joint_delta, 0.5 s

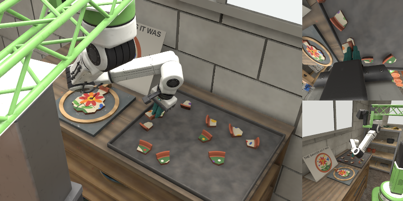R joints -62 47 110 127 -32 -115 -42, 598 -44 950, 11 28 -95, -35 -89 -30, 7. Torso joints 594. Base. Camera -504 -438 1970, 72 27 -63, 36 -93 1

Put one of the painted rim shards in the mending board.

R433651459349291610218493 B500500500
